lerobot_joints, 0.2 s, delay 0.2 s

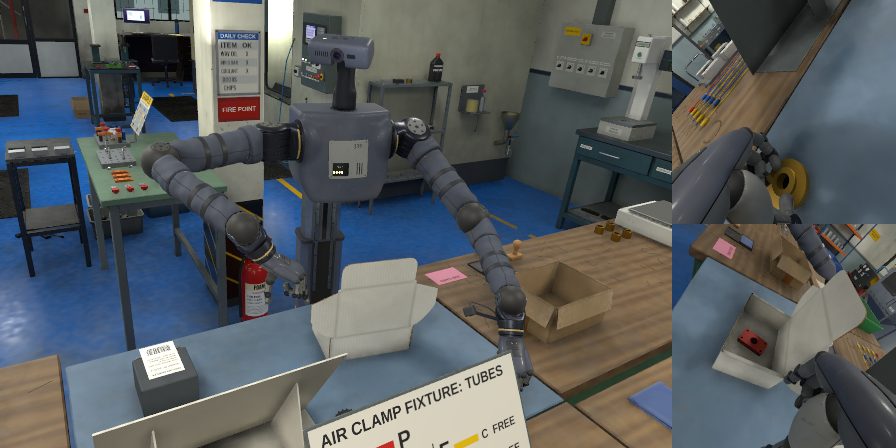R joints 89 71 -105 106 116 -49 -55, 460 -264 171, 0 1 -100, 24 97 1, 54, tips 15 -1 124, 15 93 127, 6 43 74, -10 40 66, -21 39 60. L joints 56 19 -59 39 61 -39 -8, 722 202 3, 0 0 -100, -94 35 0, 15, tips 16 -25 105, 18 -67 105, 6 -43 72, -10 -40 64, -21 -39 57. Torso joints 813. Base. Camera 1481 -535 851, -85 32 -41, 32 94 6
{"right_j1.pos": 89.3, "right_j2.pos": 70.7, "right_j3.pos": -105.0, "right_j4.pos": 106.2, "right_j5.pos": 116.3, "right_j6.pos": -49.1, "right_j7.pos": -55.2, "right_grip.pos": 56, "right_thumb_x.pos": 14.7, "right_thumb_y.pos": -0.5, "right_thumb_z.pos": 124.5, "right_index_x.pos": 15.1, "right_index_y.pos": 93.1, "right_index_z.pos": 127.2, "right_middle_x.pos": 6.1, "right_middle_y.pos": 43.5, "right_middle_z.pos": 74.3, "right_ring_x.pos": -9.6, "right_ring_y.pos": 40.1, "right_ring_z.pos": 66.4, "right_little_x.pos": -21.4, "right_little_y.pos": 39.1, "right_little_z.pos": 59.8, "left_j1.pos": 55.9, "left_j2.pos": 19.0, "left_j3.pos": -59.1, "left_j4.pos": 38.9, "left_j5.pos": 60.8, "left_j6.pos": -39.2, "left_j7.pos": -7.6, "left_grip.pos": 16, "left_thumb_x.pos": 16.3, "left_thumb_y.pos": -24.9, "left_thumb_z.pos": 104.6, "left_index_x.pos": 17.6, "left_index_y.pos": -67.3, "left_index_z.pos": 105.1, "left_middle_x.pos": 6.3, "left_middle_y.pos": -43.5, "left_middle_z.pos": 72.0, "left_ring_x.pos": -9.7, "left_ring_y.pos": -39.9, "left_ring_z.pos": 63.6, "left_little_x.pos": -21.0, "left_little_y.pos": -39.0, "left_little_z.pos": 57.3, "t1.pos": 813.2, "forward.pos": 0.0, "left.pos": 0.0, "turn_left.pos": 0.0}

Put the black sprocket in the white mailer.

{"right_j1.pos": 88.6, "right_j2.pos": 65.9, "right_j3.pos": -105.9, "right_j4.pos": 90.9, "right_j5.pos": 122.9, "right_j6.pos": -50.6, "right_j7.pos": -62.0, "right_grip.pos": 51, "right_thumb_x.pos": 14.8, "right_thumb_y.pos": 4.9, "right_thumb_z.pos": 122.0, "right_index_x.pos": 15.1, "right_index_y.pos": 90.7, "right_index_z.pos": 123.6, "right_middle_x.pos": 6.1, "right_middle_y.pos": 44.0, "right_middle_z.pos": 74.5, "right_ring_x.pos": -10.1, "right_ring_y.pos": 40.1, "right_ring_z.pos": 66.3, "right_little_x.pos": -20.4, "right_little_y.pos": 39.1, "right_little_z.pos": 59.8, "left_j1.pos": 55.9, "left_j2.pos": 18.4, "left_j3.pos": -59.0, "left_j4.pos": 37.6, "left_j5.pos": 61.5, "left_j6.pos": -38.8, "left_j7.pos": -8.7, "left_grip.pos": 0, "left_thumb_x.pos": 18.2, "left_thumb_y.pos": -40.5, "left_thumb_z.pos": 100.2, "left_index_x.pos": 19.8, "left_index_y.pos": -53.8, "left_index_z.pos": 101.0, "left_middle_x.pos": 6.3, "left_middle_y.pos": -43.6, "left_middle_z.pos": 67.1, "left_ring_x.pos": -9.6, "left_ring_y.pos": -39.8, "left_ring_z.pos": 58.7, "left_little_x.pos": -20.6, "left_little_y.pos": -39.1, "left_little_z.pos": 53.6, "t1.pos": 813.4, "forward.pos": 0.0, "left.pos": 0.0, "turn_left.pos": 0.0}
